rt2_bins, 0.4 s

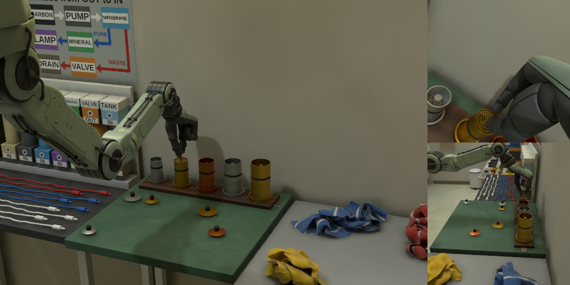R 799 224 138, 4 1 -100, 97 25 4, 0, tips 20 43 148, 22 69 150, 8 54 76, -13 52 68. Base. Camera -595 -1107 895, 71 61 -36, 64 -77 -4

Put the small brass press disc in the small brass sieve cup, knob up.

0 127 129 118 128 128 128 255 128 128 128 128 128 128 128 128 128 128 128 128 128 128 128
